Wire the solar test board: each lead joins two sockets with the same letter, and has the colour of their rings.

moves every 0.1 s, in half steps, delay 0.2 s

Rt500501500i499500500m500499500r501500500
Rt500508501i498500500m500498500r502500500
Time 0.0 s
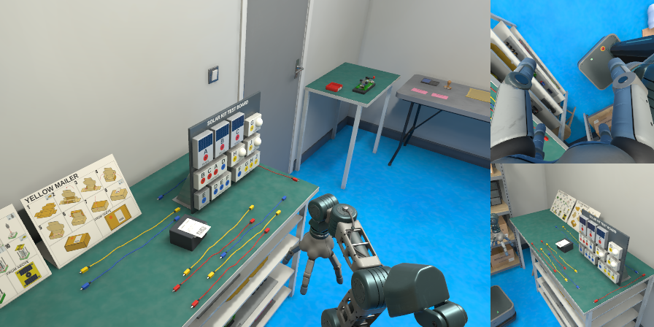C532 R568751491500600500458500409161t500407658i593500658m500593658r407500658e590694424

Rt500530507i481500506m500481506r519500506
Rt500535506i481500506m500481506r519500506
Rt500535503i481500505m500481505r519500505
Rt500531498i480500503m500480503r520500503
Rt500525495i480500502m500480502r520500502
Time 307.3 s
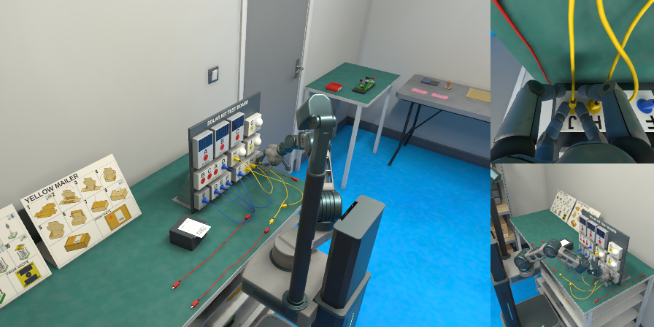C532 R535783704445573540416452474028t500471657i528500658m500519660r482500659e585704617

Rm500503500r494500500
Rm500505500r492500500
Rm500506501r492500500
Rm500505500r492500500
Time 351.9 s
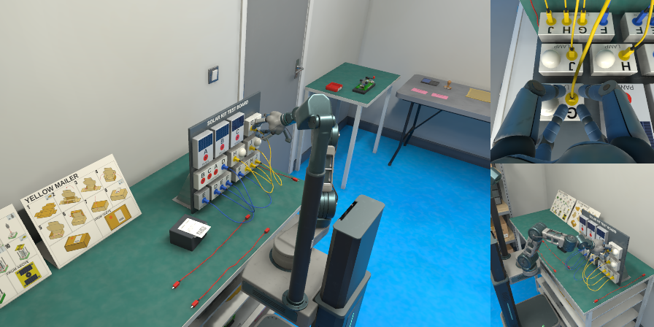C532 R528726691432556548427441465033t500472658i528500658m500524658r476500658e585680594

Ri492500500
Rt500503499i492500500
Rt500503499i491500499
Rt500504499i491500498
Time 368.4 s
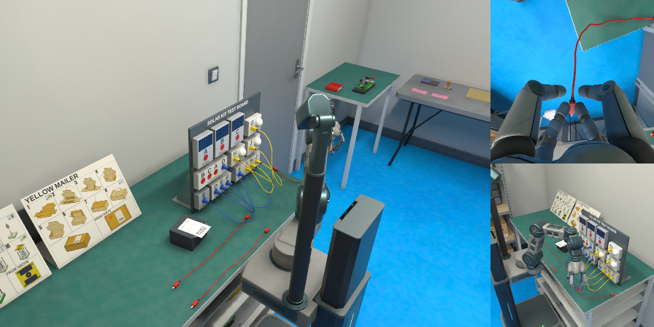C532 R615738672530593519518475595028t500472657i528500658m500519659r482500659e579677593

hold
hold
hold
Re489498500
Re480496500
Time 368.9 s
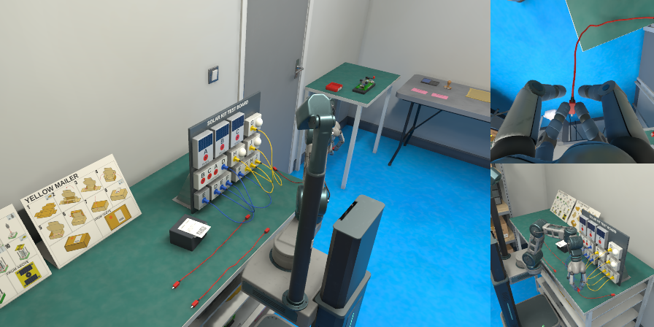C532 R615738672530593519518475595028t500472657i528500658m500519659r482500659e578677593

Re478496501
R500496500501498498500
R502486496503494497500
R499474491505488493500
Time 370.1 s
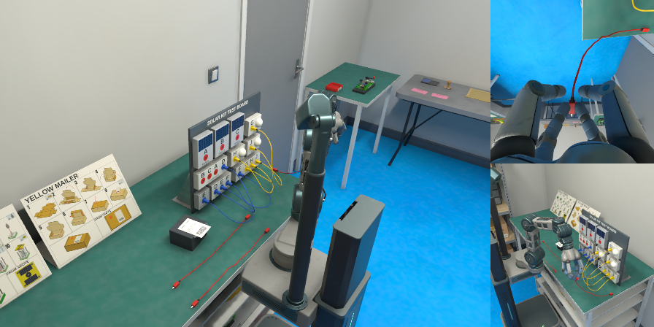C532 R613719666533585541483463591028t500472657i528500658m500519659r482500659e573673575

R474444474514468493500
R471448471513468495500
R465450466512466496500
R456456466512466496500
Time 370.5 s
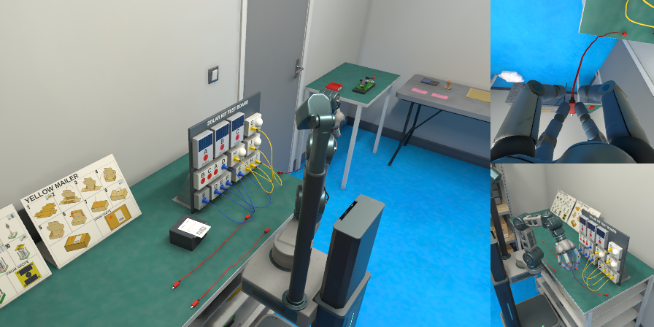C532 R608706661527578556460456580028t500472657i528500658m500519659r482500659e574674560

R450460464512466496500
R442464463512464498500
R433470459508464501500
R425476458508464501500
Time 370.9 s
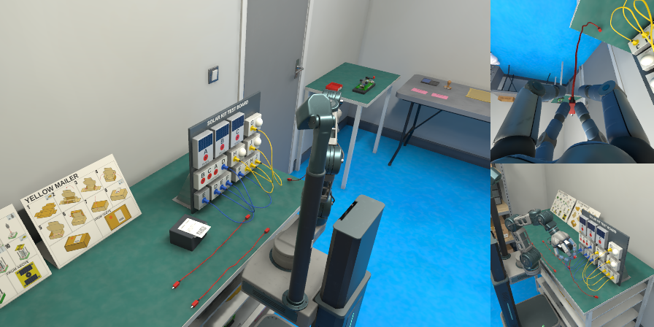C532 R599697654514572568440451564028t500472657i528500658m500519659r482500659e578677546

R416484456506464500500
R413488453504462502500
R412492450503462503500
R413494448503462503500
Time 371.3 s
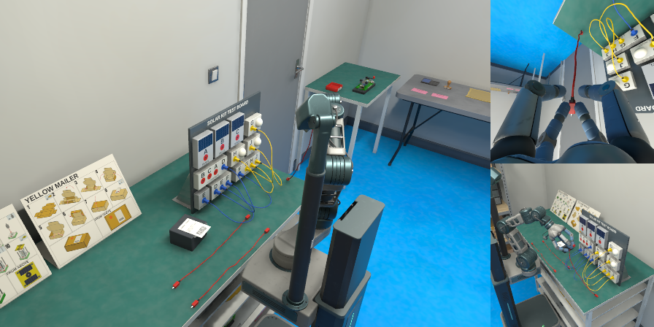C532 R582692645496568574426449544028t500472657i528500658m500519659r482500659e584681534

R412498450501462503500
R415500449499464502500
R418500446499464502500
R418500446499462502500e524494495
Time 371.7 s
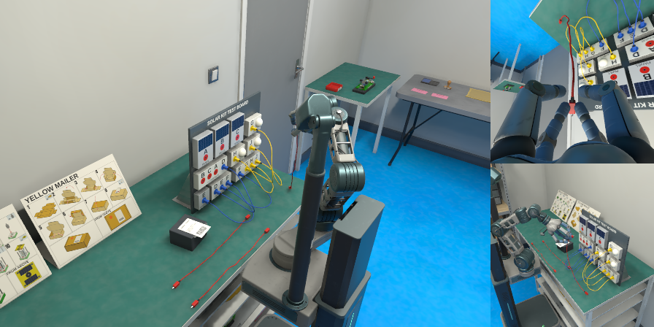C532 R564691634476566571418447521028t500472657i528500658m500519659r482500659e593683527

R423502446498462499500e506492500
R425506447498462499500e504490506
R422512448496462500500e512492512
R420520447494462500500
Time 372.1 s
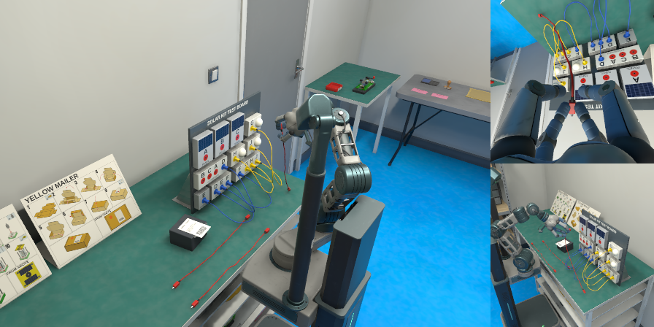C532 R548691623459566563415448499028t500472657i528500658m500519659r482500659e597683526

R417532450493464497500
R416546458492468492500
R420558469491476490500
R425568477489482489500
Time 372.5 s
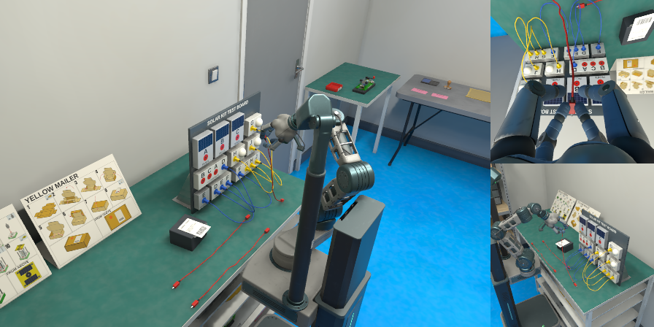C532 R531697611446569548416449479028t500472657i528500658m500519659r482500659e600684530

R430576486489490489500
R438582493490494487500
R442588499490496487500
R448592504492500488500
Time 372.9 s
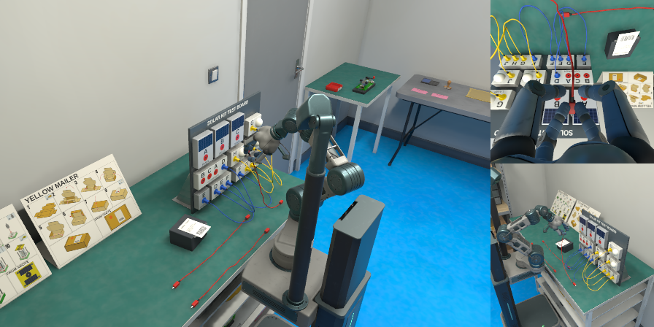C532 R516712607447576537415454473028t500472657i528500658m500519659r482500659e595690537

R458592508494502489500
R466584509495504491500
R479556509496504494500
R491530507
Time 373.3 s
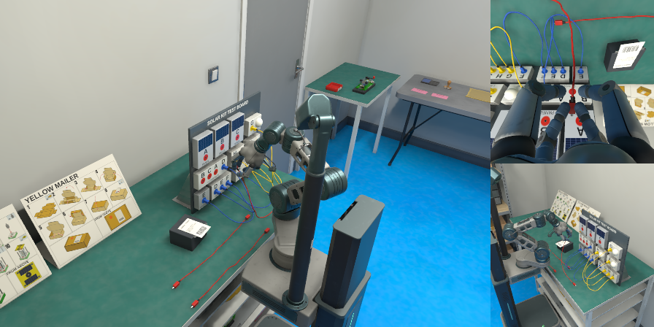C532 R505731608454583532412460475028t500472657i528500658m500519659r482500659e581695535

R496516505
R494516504
R493516506499500497500
R493516506499502497500
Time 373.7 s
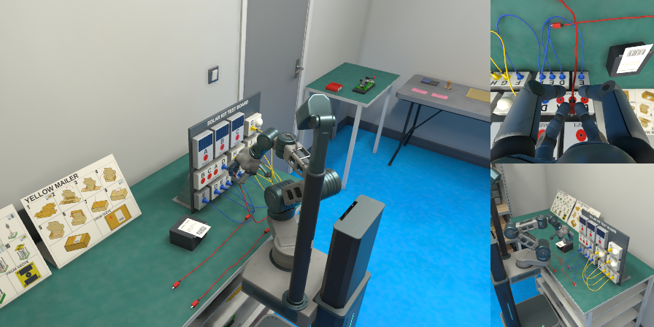C532 R503738609456584532411461477028t500472657i528500658m500519659r482500659e576695534

R494516504
R494516504
R494516504498500499500e539488540
R491518505496502498500e584480589
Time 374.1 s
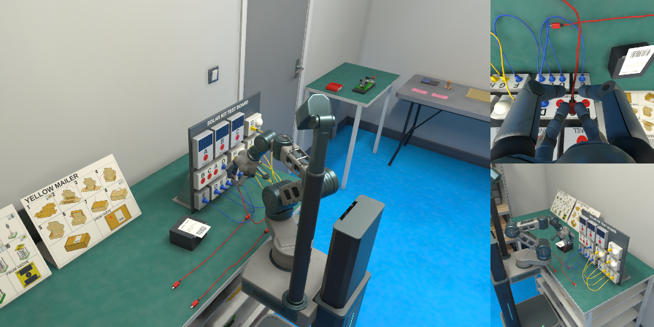C532 R501742610457584532410462478028t500472657i528500658m500519659r482500659e573695534

R492520508e592472621
R483534515501500498500e549454616
R471550523500500496500e493442584
R462556529500500496500e450442557
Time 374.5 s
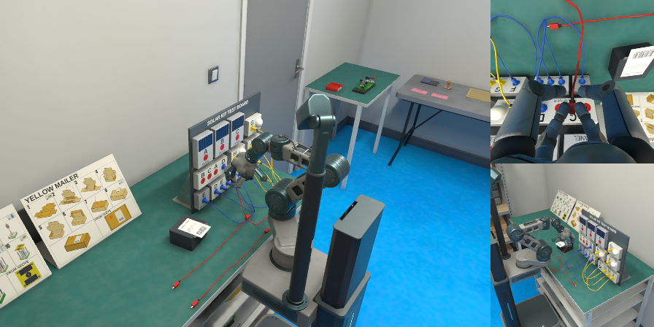C532 R500746612457585530410462479028t500472657i528500658m500519659r482500659e586691549

R450548537499496497500e429446550
R447534539500494500500e427456550
R456520533500492500500e443472539
R469506522
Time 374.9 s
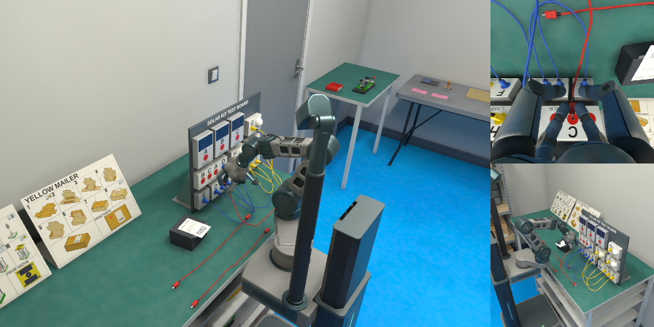C532 R491757618460587528409465478028t500472657i528500658m500519659r482500659e578678564

R485500511
R491500505501498503500
hold
hold
